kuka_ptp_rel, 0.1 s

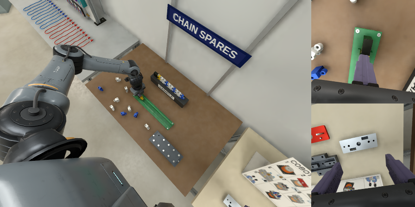R joints -59 123 1 107 -26 2 127, 340 -486 186, 0 0 -100, 0 100 0, 94. L joints 45 60 -84 84 -54 -17 18, 387 419 68, -1 0 -100, 100 2 -1, 0. Torso joints 674. Base. Head 47 69. Camera 198 41 921, 25 27 -93, 73 -68 0

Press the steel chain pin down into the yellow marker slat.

L: PTP_REL {A1 0.17, A2 0.38, A3 0.09, A4 0.32, A5 -0.31, A6 0.13, A7 -0.23}
L: GRIP(38.0)
